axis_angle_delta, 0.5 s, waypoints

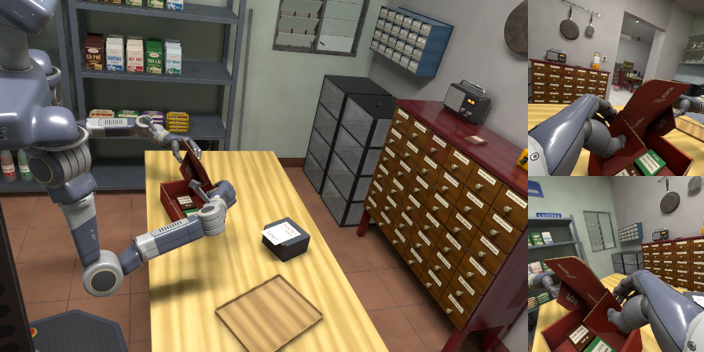R 525 -96 991, 2 85 -53, 90 21 37, 15, tips 15 33 123, 21 63 125, 4 62 125, -13 59 122, -28 61 109. L 525 104 990, 3 -85 -53, -90 20 -38, 24, tips 14 -28 124, 21 -67 125, 4 -67 125, -13 -65 122, -27 -66 109. Base. Camera 23 -1070 1727, 50 70 -51, 85 -50 15

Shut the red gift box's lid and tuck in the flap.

right position: -3.5 0.2 -3.4; rotation: -0.01 -1.00 0.02 18.6; gripper: 2.0; thumb: 0.0 -0.4 0.1; index: 0.0 0.0 0.0; middle: 0.0 0.2 0.1; ring: 0.0 0.1 0.0; little: 0.0 0.1 0.0
left position: -3.5 -0.2 -3.3; rotation: 0.02 -1.00 -0.01 18.6; gripper: 0.5; thumb: 0.3 -0.7 -0.1; index: 0.0 0.4 0.0; middle: 0.0 0.3 -0.1; ring: 0.0 0.2 0.0; little: 0.0 0.2 0.0
base: 0.0 0.0 0.0
